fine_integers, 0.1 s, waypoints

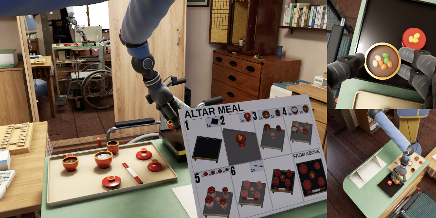R 1012 -187 106, 39 -25 -89, -54 -84 0, 50, tips 0 -36 176, 15 36 178, -15 36 178. Base. Camera 117 -638 502, 83 46 -33, 48 -87 0
101188,-18727,10600,28106,-8240,6897,5002,0,-3649,17613,1517,3590,17804,-1517,3617,17813,0,0,0

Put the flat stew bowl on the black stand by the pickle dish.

99042,-20533,10264,28938,-6241,6949,3551,0,-2922,17467,1517,3019,17704,-1517,2945,17705,2,51,2
